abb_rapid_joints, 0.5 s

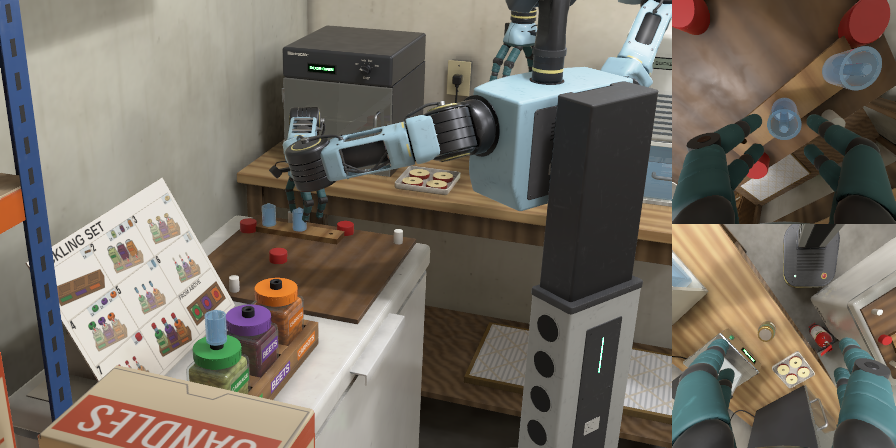R joints -8 133 37 119 -41 88 136, 348 -219 358, 0 0 -100, 0 100 0, 112, tips 19 -66 131, 19 66 131, -19 66 131, -19 -66 131. L joints 64 51 -68 89 -106 91 30, 515 283 70, 0 0 -100, 100 -8 0, 46, tips 19 31 131, 19 -31 131, -19 -31 131, -19 31 131. Torso joints 734. Base. Camera -1202 1355 905, 76 -51 -40, -56 -83 0
T_ROB_R: MoveAbsJ [-7.6,133.0,37.5,118.7,-41.0,88.1,135.7], vmax, fine, tool0;
T_ROB_R: g_MoveTo 111.7;
T_ROB_R: Set_thumb [18.6,-65.9,131.2];
T_ROB_R: Set_index [18.6,65.7,131.2];
T_ROB_R: Set_middle [-18.6,65.7,131.2];
T_ROB_R: Set_ring [-18.6,-65.7,131.2];
T_ROB_L: MoveAbsJ [63.5,51.1,-67.8,88.9,-106.2,90.7,30.0], vmax, fine, tool0;
T_ROB_L: g_MoveTo 45.7;
T_ROB_L: Set_thumb [18.7,31.2,130.9];
T_ROB_L: Set_index [18.6,-30.7,131.0];
T_ROB_L: Set_middle [-18.6,-30.8,131.2];
T_ROB_L: Set_ring [-18.6,30.9,130.6];
Set_torso [734.1];
Set_base [0.0,0.0,0.0];

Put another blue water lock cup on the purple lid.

T_ROB_L: MoveAbsJ [63.5,51.1,-67.8,89.0,-106.2,90.6,30.0], vmax, fine, tool0;
T_ROB_L: g_MoveTo 29.8;
T_ROB_L: Set_thumb [18.7,22.9,131.0];
T_ROB_L: Set_index [18.6,-22.9,131.1];
T_ROB_L: Set_middle [-18.6,-22.4,130.3];
T_ROB_L: Set_ring [-18.6,23.8,130.2];
Set_base [0.0,0.1,0.0];
